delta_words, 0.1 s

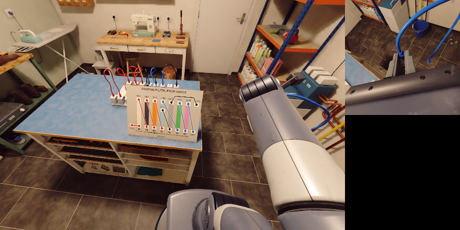R 335 328 339, 62 63 47, 61 -1 -79, 13. Base. Camera 691, 0 74 68, 100 0 0

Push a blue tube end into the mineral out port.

R right 1 tipaway 0 close 13 B501477534
